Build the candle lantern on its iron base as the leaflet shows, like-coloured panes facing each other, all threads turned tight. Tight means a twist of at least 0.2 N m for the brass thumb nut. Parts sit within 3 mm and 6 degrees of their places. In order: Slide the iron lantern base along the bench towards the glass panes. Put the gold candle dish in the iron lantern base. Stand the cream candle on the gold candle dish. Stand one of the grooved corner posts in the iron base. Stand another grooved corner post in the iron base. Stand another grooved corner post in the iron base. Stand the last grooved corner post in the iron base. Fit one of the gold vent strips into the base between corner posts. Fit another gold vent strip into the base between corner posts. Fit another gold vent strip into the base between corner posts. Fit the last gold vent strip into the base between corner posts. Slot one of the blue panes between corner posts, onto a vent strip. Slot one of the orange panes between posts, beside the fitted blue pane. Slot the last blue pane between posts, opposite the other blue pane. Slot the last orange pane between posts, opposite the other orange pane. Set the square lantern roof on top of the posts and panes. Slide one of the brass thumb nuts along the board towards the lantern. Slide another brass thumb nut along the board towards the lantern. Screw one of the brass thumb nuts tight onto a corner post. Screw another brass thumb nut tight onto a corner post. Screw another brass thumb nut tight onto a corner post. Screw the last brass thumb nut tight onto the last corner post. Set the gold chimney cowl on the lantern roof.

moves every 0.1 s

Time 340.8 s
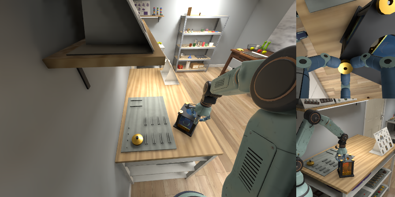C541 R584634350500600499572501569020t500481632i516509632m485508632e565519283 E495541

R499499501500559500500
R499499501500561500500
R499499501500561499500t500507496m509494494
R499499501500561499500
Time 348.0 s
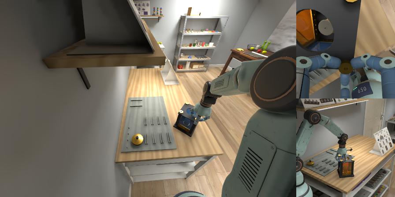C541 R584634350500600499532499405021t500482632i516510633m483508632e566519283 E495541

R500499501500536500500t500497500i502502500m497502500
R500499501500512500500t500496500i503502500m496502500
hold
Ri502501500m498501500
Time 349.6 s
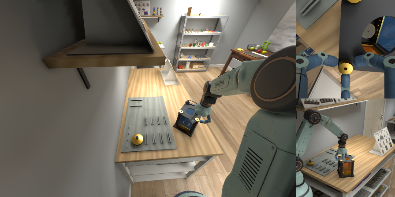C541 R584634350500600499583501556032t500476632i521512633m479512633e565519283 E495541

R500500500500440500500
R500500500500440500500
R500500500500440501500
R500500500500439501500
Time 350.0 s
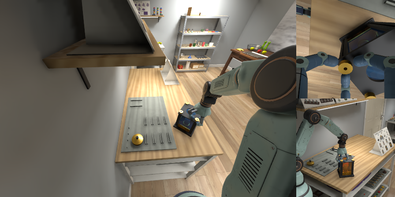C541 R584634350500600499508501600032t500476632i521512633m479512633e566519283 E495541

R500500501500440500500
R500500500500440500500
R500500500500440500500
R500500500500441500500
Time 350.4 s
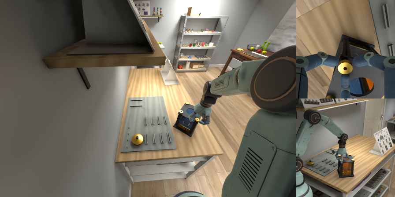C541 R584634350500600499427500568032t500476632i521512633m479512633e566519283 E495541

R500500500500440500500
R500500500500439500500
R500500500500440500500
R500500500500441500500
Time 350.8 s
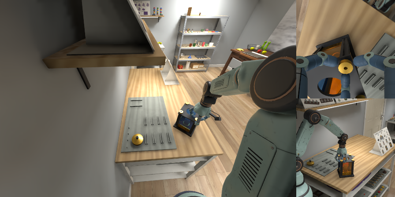C541 R584634350500600499401500486032t500476632i521512633m479512633e566519283 E495541

R500500500500439500500t500505501i495497500m504498500
R500500500500440500500
R500500500500444501500m504498500
R500500500500466501500t500504500i495497500m504497500
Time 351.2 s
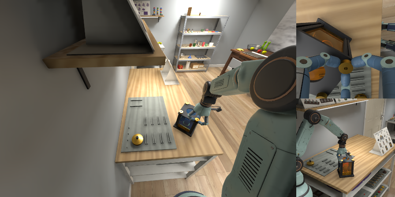C541 R584634350500600499449499414024t500480633i517511633m483510633e566519283 E495541

R500500500500488500500t500499499i500499499m504497500
Rt500500499i498497498m502499499
Rt500503497i494495495m506498496
R500500501500505500500t500506496i491494494m507497494
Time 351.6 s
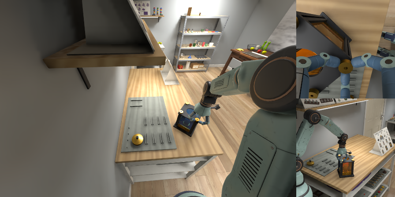C541 R584634350500600499459499409022t500480633i517510633m484509633e566519283 E495541

R500500501500525500500
R500499500500547500500m506497496
R501499500500558499500i491494494m507496496
R501499500500560499500t500506497i490494493m508495495
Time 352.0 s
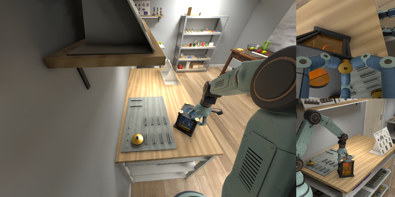C541 R584634350500600499415499448021t500481632i516510633m485509632e566519283 E495541

R500499500500560500500i489493493m509494494
R500499500500560500500t500507496
R500499500500560500500i489494493
R500499500500560500500
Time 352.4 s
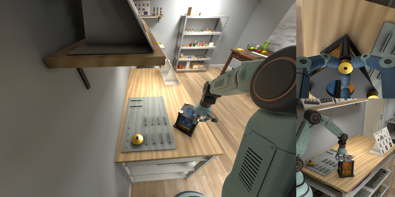C541 R584634350500600499406500534020t500481632i516509632m485508632e566519283 E495541

R500499500500560500500
R500499500500561499500
R500499500500561499500
R499499500500560500500
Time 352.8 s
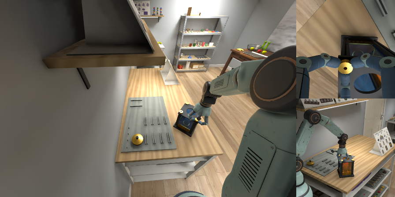C541 R584634350500600499469501595020t500481632i516509632m485508632e565519283 E495541

R499499500500559500500
R499499500500560500500
R499499500500561500500
R499499500500560500500
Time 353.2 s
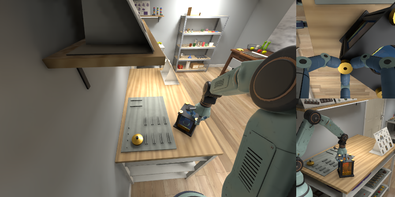C541 R584634350500600499555501584020t500481632i515510632m484508632e566519284 E495541

R499499500500559499500
R499499500500560499500
R499499500500559500500
R499499501500561500500
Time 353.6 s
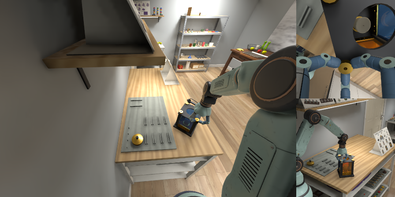C541 R584634350499600499599501510020t500481632i515510632m484508632e566519283 E495541

R499499501500561499500
R499499501500560499500
R499499501500560499500
R500499501500561500500t500505497i493494495m507496495
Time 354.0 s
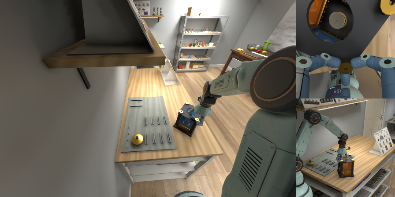C541 R584634350500600499569499428020t500482632i515510632m484509632e566519284 E495541

R500499501500560500500t500502499i497498498m503498498
R500499501500555499500t500499500i501500500m499500500
R500499501500536499500t500497500i502502500m497501500
Rt500495500i503502500m496502500
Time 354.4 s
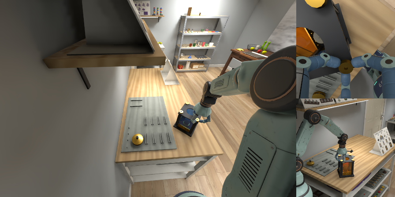C541 R584634350500600499502499400024t500480632i517511633m483510632e566519283 E495541

R500499500500502500500
Rt500498500
Ri502500500
R500501500500496500500
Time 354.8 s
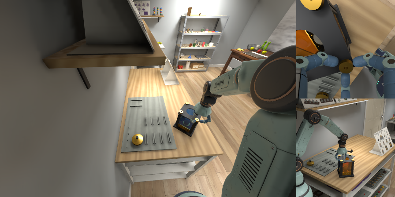C541 R584634350500600499500499400030t500476632i520512633m480511632e566519283 E495541

R500501500500477500500m499501500
R500500500500456500500
R500500500500445500500
R500500500500445500500
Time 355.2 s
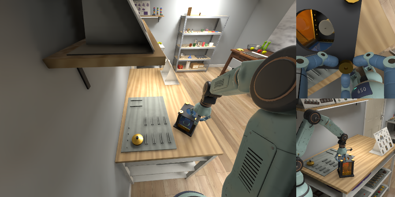C541 R584634350500600499552499415032t500477632i521512633m479512632e565519283 E495541

R500500500500445501500
R500500500500444501500
R500500500500445500500
R500500500500444500500
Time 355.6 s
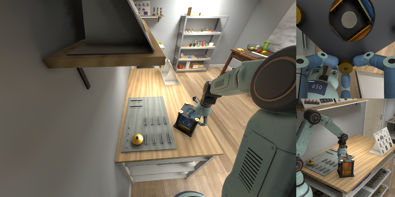C541 R584634350500600499598500481032t500477632i521512633m479512632e565519283 E495541

R500500500500444500500
R500500500500445500500
R500500500500444500500
R500500500500445501500
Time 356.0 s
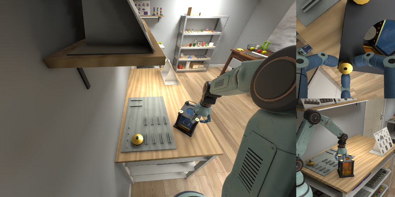C541 R584634350500600500579500561032t500477632i521512633m479512632e565519283 E495541

R500500500500445501500
R500500500500445500500
R500500500500444500500
R500500500500445500500
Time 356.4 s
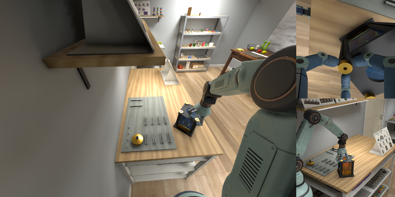C541 R584634350500600499509501600032t500477632i521512633m479512632e566519283 E495541

R500500500500444500500
R500500500500443500500
R500500500500445500500
R500500500500445500500
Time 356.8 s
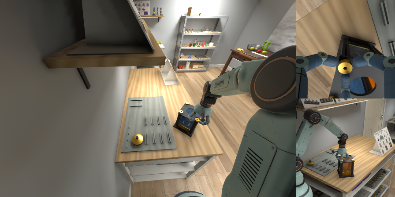C541 R584634350500600499432500574032t500477632i521512633m479512632e566519283 E495541

R500500500500444500500
R500500500500445500500
R500500500500445500500
R500500500500444500500
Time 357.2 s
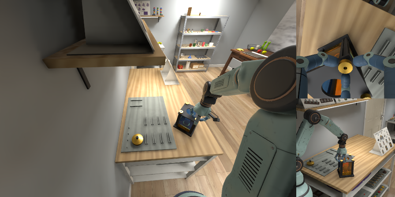C541 R584634350500600499400500499032t500477632i521512633m479512632e566519283 E495541

R500500500500444500500
R500500500500444500500t500505500i495497499m504498500
R500500500500445500500
R500500500500449500500i495497500m504498500
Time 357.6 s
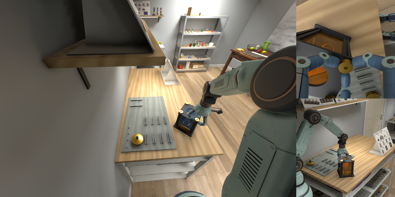C541 R584634350500600499434499425025t500480632i518510632m481511632e565519283 E495541

R500500500500467500500t500499500i500500501m504497500
Rt500498500i501500500m504497500
Rt500501499i496497498m503498499
Rt500506496i490494493m508496494
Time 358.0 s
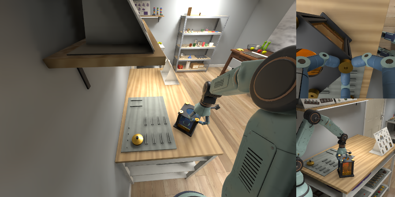C541 R584634350500600499458499409024t500479632i518510633m484509633e566519283 E495541

R501500500500504500500
R500500501500525500500t500506497i490494494m508495494
R500500501500548500500t500507497i489494493m510494493
R500499500500558500500t500508496i487493492m511493492
